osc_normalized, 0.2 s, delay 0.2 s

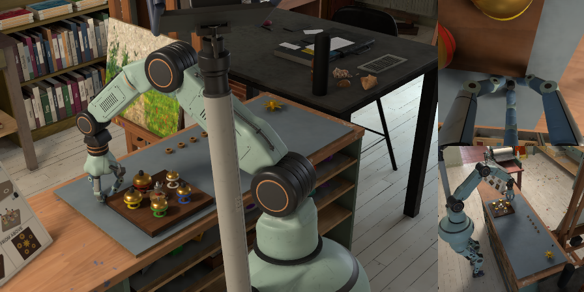R 546 153 927, 1 0 -100, 36 93 0, 23, tips 0 -20 146, 17 10 146, -17 10 146. Base. Camera -742 841 1877, 65 -58 -49, -68 -73 -3

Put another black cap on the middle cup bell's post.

[0.000, 0.000, 0.000, 0.000, 0.000, 0.000, 0.81, 0.000, 0.006, 0.000, 0.000, 0.000, 0.000, 0.004, -0.008, 0.000, 0.000, 0.000, 0.000]
